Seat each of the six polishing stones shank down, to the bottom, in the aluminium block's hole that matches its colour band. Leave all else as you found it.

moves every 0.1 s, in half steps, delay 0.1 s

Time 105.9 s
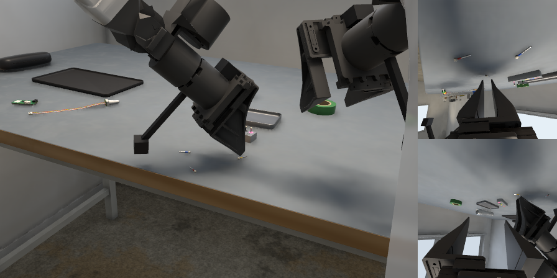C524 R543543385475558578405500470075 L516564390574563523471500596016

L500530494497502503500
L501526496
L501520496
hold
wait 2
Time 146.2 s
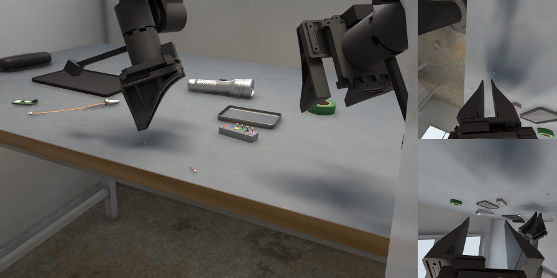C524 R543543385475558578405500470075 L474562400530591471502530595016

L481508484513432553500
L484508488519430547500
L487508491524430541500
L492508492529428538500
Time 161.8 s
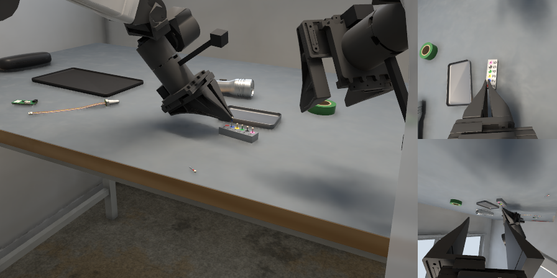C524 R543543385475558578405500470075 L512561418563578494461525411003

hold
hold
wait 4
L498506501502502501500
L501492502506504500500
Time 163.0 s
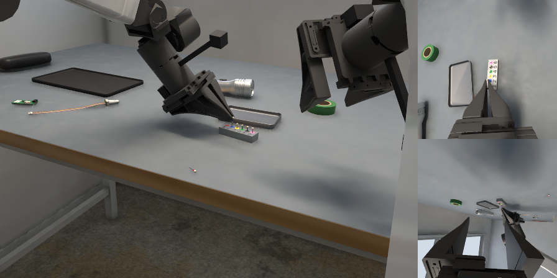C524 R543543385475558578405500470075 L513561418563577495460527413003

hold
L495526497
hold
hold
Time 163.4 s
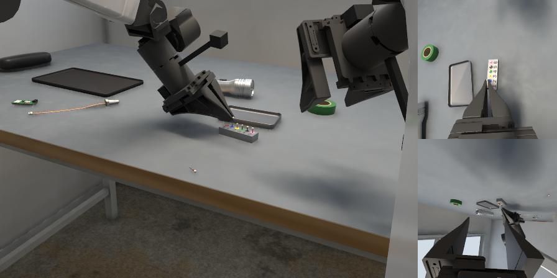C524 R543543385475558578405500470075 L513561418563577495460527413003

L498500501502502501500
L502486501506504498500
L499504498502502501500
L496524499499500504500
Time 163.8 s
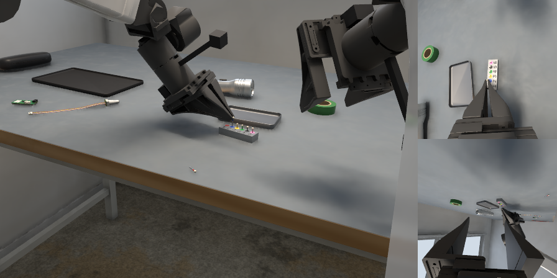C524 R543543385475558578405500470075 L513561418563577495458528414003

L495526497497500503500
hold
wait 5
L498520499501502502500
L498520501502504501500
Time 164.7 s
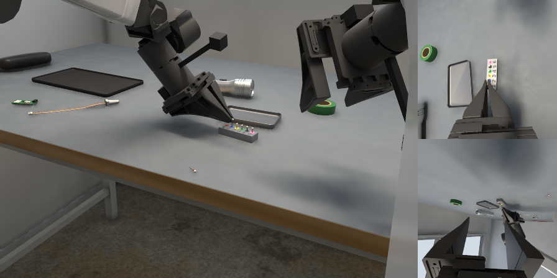C524 R543543385475558578405500470075 L512562418563578495458528413003

L499522498504506501500
L499526498504506501500
L498530501504506501500
L499532496505506503500
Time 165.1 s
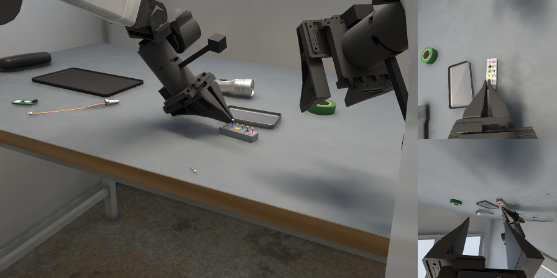C524 R543543385475558578405500470075 L512563418563577495456531416003

hold
L494528502
hold
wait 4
L498512501501500502519
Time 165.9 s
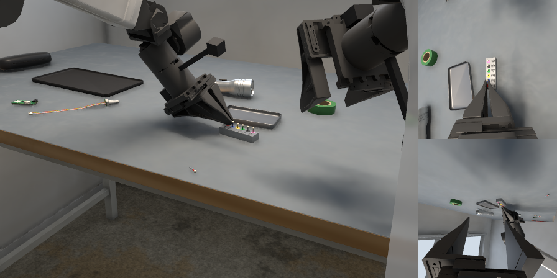C524 R543543385475558578405500470075 L513563418564577496454533418003

L502498501500500500500
L499500498
L496506499499500502500
hold
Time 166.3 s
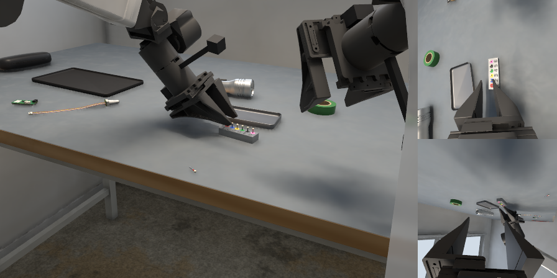C524 R543543385475558578405500470075 L513562418565576496454534418022

hold
hold
hold
hold
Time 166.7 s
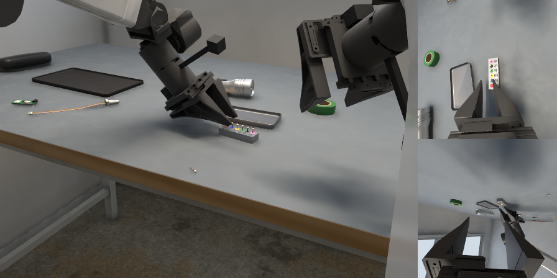C524 R543543385475558578405500470075 L513562418565576496454534418022

L493474481508502514500
L485448463518504528500
L476444442532508547500
L474456430543514557500
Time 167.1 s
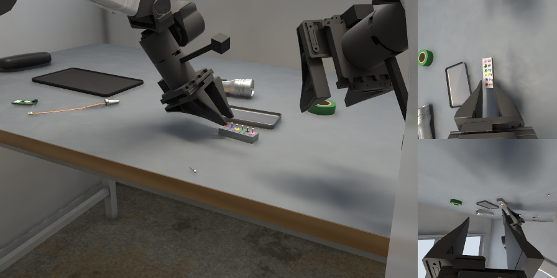C524 R543543385475558578405500470075 L511560414553585500449532420022

L473474425550518561500
L468486424553520562494
L465496427554522560500
L466498429553524558500
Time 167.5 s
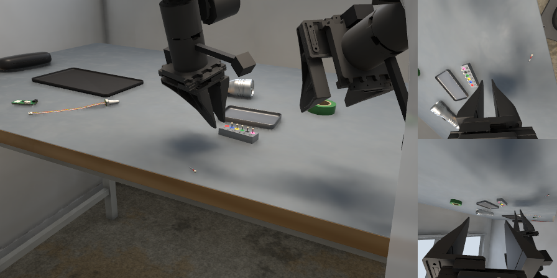C524 R543543385475558578405500470075 L506557399516595526427529438016

L466498429555526555500
L470496431556528551500
L474504437554528545500
L481514447546526537500
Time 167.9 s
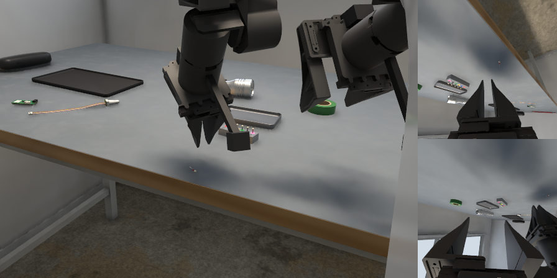C524 R543543385475558578405500470075 L499561385489580558409516461016

L488520464532518524500
L494522479521512515500
L493524491
hold
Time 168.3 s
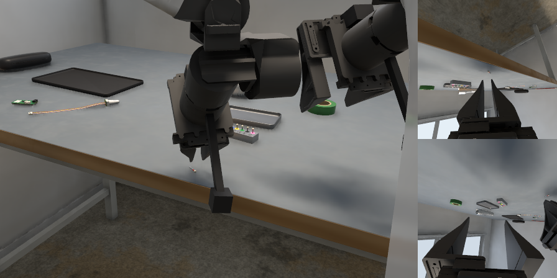C524 R543543385475558578405500470075 L498563379486565574404509474016

L493520496
hold
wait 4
L494522500
L496528499497500505500
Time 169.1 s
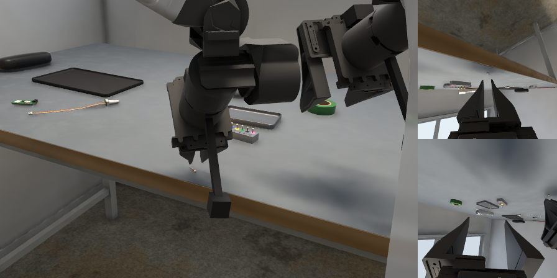C524 R543543385475558578405500470075 L498564379486565575404509474016

L495532497
L497530497
L498522499499500504500
hold
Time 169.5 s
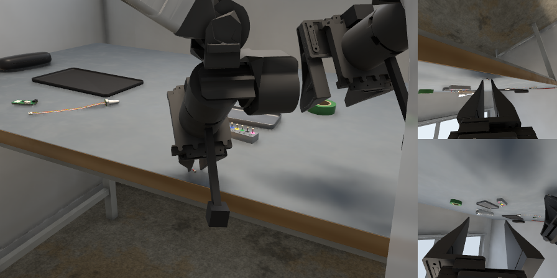C524 R543543385475558578405500470075 L497567379485565574404507474016

hold
L496516501499500502500
hold
L497516497
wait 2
L496516499499500502490
hold
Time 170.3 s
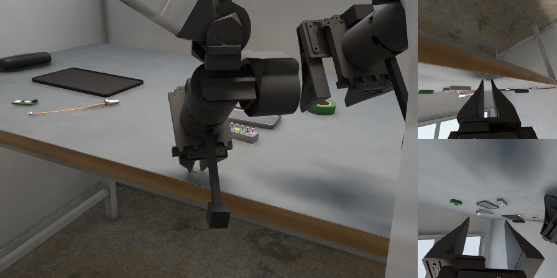C524 R543543385475558578405500470075 L497567379485565574404507474016

hold
L495516497499500502497
hold
hold
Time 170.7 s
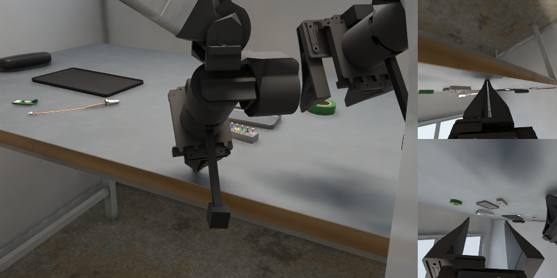C524 R543543385475558578405500470075 L497567379485565574404507474002

L496516499499500502509
hold
hold
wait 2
L503470512492494492500
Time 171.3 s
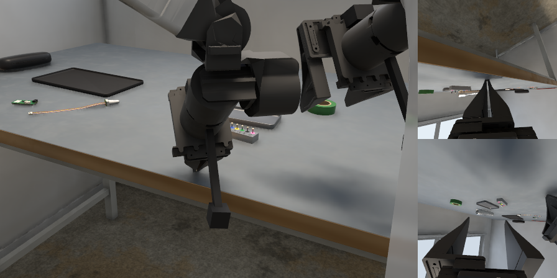C524 R543543385475558578405500470075 L497567379485565574404507474003

L512432528482488480500
L522418548466478462500
L530424564456470446500
L531440574452466439500
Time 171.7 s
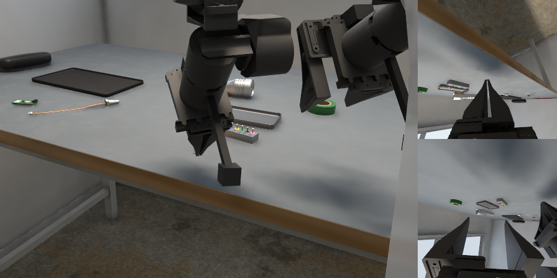C524 R543543385475558578405500470075 L499561384488578561408515463003

L527456574452468439500
L521484567451470443500
L518504566449472444500
L521504569450474441500
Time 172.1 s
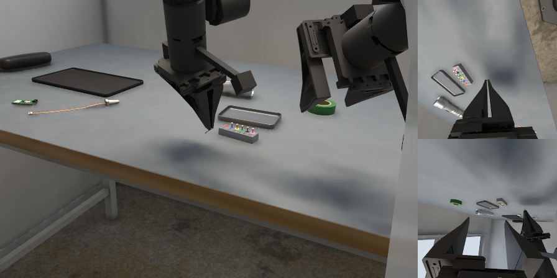C524 R543543385475558578405500470075 L503557398511595530428529437003

L520504573452476439500
L517510568455480444500
L513518563461484449500
L510520557469488455500
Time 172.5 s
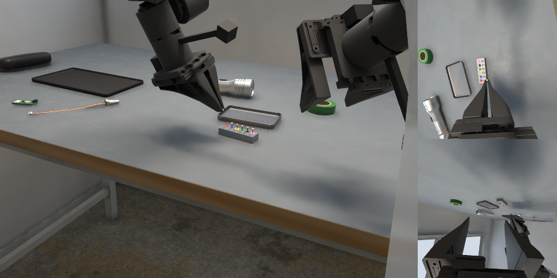C524 R543543385475558578405500470075 L508555411548587506451533419003

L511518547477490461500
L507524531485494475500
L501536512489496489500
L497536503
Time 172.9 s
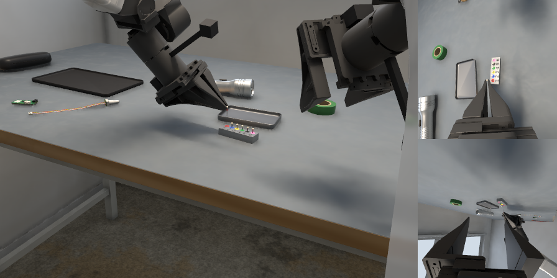C524 R543543385475558578405500470075 L510557419567575499463532413003

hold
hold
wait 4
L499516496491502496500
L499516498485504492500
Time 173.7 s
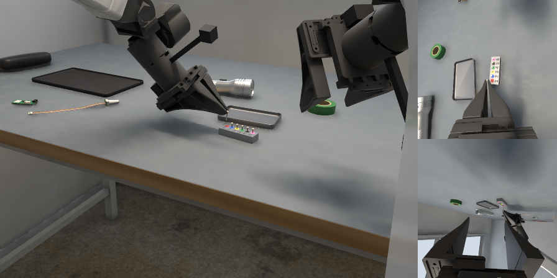C524 R543543385475558578405500470075 L510559420567574498464531412003

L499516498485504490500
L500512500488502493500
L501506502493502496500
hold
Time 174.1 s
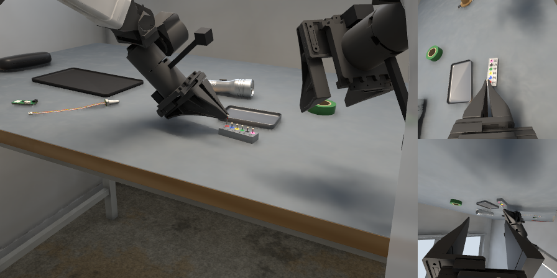C524 R543543385475558578405500470075 L510560418571570491463526411003

hold
hold
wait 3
L496518499502504501500
L495524495507508502500
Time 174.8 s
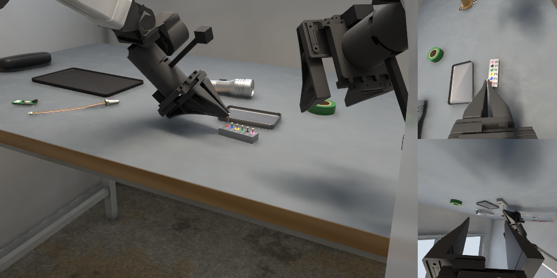C524 R543543385475558578405500470075 L510560419571569490462526411003

L495528497507506502500
L494526500503502503500
hold
hold
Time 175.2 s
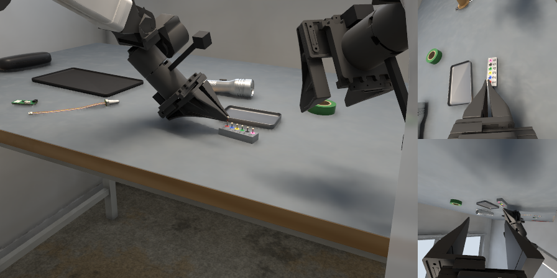C524 R543543385475558578405500470075 L510561418571570491459530414003

hold
hold
hold
hold
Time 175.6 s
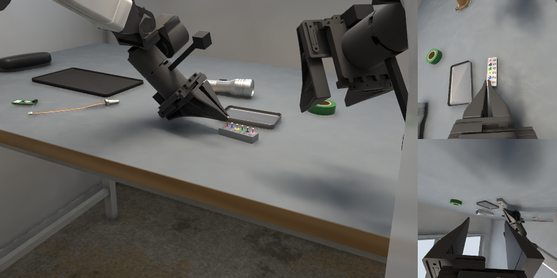C524 R543543385475558578405500470075 L510561418571570491459530414003

hold
hold
L498500501494496502500
L501484502492492500500
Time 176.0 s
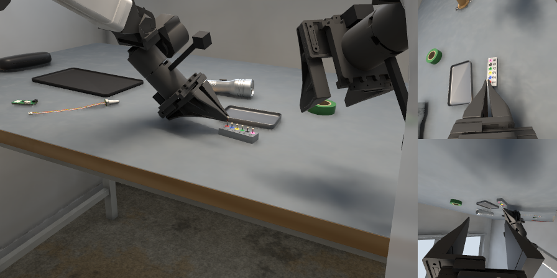C524 R543543385475558578405500470075 L510561418571570491459530414003

L499500498490494503500
L493520498491496505500
L495520497
L499516498
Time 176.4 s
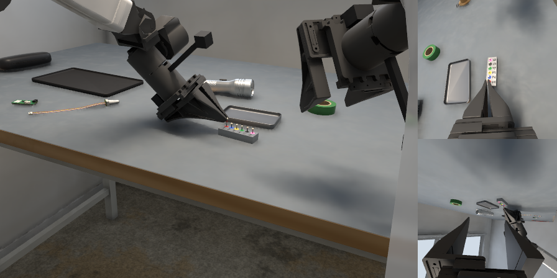C524 R543543385475558578405500470075 L510562418570571490462524411003

hold
hold
hold
hold
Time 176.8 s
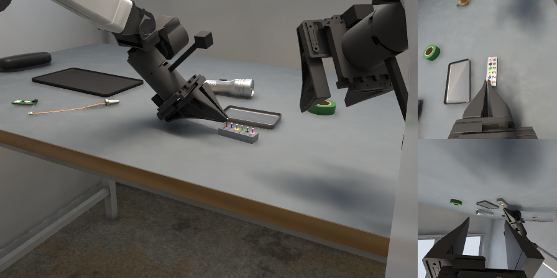C524 R543543385475558578405500470075 L510562418570571490462525411003

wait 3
L498516499499500502500
L498518501500502500500
L499524502502502501500
L499526498
L497528503
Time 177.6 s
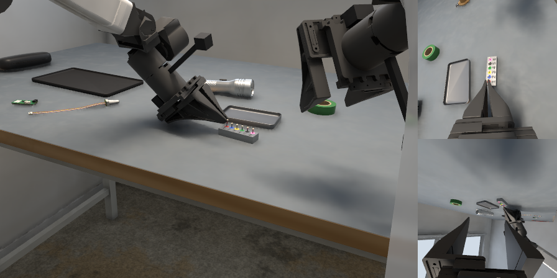C524 R543543385475558578405500470075 L510563418570570489461526412003

L498532499501502502500
hold
L495530497
hold
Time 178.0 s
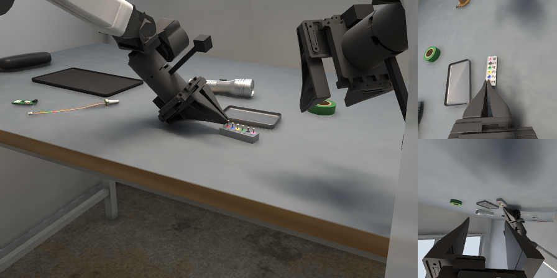C524 R543543385475558578405500470075 L510563419571570490461528412003

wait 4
L498514499499500502519
L500500500500500500500
L499500502500500500500
hold
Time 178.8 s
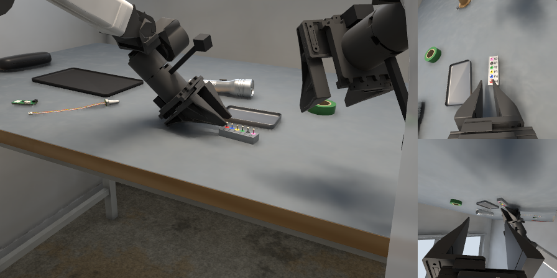C524 R543543385475558578405500470075 L511562418572569490461528412022

hold
hold
hold
hold
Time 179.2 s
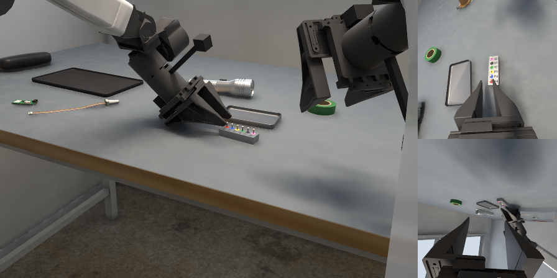C524 R543543385475558578405500470075 L510562419572569490461528412022

hold
hold
hold
hold
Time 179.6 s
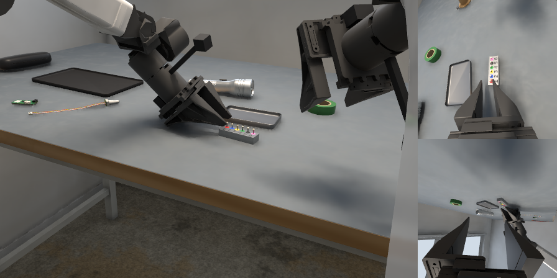C524 R543543385475558578405500470075 L510562419572569490461528412022

hold
hold
hold
hold
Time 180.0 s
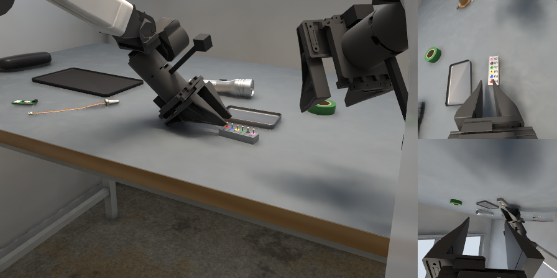C524 R543543385475558578405500470075 L510562419572569490461528412022

hold
hold
L496454501501500498500
L490412501503500497500
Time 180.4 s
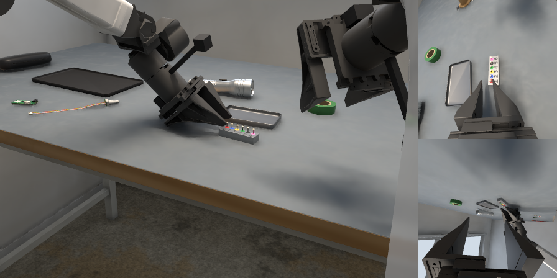C524 R543543385475558578405500470075 L510562419572569490461528412022

L459394488
L426404481
L399432474
L392456472503500497528
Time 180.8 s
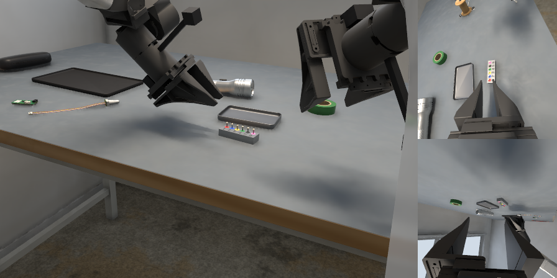C524 R543543385475558578405500470075 L503550416571569490461528412022

L409474471501502498500
L435482475
L467486484
hold
